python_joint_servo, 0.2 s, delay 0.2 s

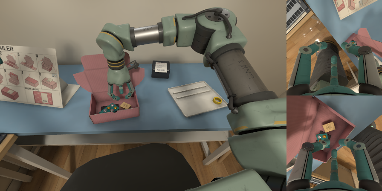R joints 108 16 -103 94 -103 97 48, 488 -26 131, 0 0 -100, -100 4 0, 28, tips 0 -21 147, 19 11 147, -19 12 147. L joints 148 47 -123 98 -95 111 -14, 460 298 344, 17 0 -99, 92 -34 16, 44, tips 0 30 147, 25 -15 147, -26 -15 147. Torso joints 256. Base. Head -15 46. Camera 104 -19 513, 67 -18 -72, -26 -97 0
right.servo_j([1.878, 0.274, -1.793, 1.642, -1.801, 1.696, 0.839])
right.gripper.move(0.028)
right.move_thumb(0.000, -0.021, 0.147)
right.move_index(0.019, 0.011, 0.147)
right.move_middle(-0.019, 0.012, 0.147)
left.servo_j([2.581, 0.812, -2.145, 1.707, -1.655, 1.932, -0.243])
left.gripper.move(0.044)
left.move_thumb(0.000, 0.030, 0.147)
left.move_index(0.025, -0.015, 0.147)
left.move_middle(-0.026, -0.015, 0.147)
torso.move(0.256)
base.move(0.000, 0.000, 0.000)
head.move(-0.265, 0.798)

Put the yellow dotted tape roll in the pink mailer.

right.servo_j([1.906, 0.442, -1.816, 1.786, -1.810, 1.697, 0.810])
right.gripper.move(0.021)
right.move_thumb(0.000, -0.018, 0.147)
right.move_index(0.016, 0.009, 0.147)
right.move_middle(-0.016, 0.010, 0.147)
left.move_index(0.026, -0.015, 0.147)
left.move_middle(-0.027, -0.015, 0.147)
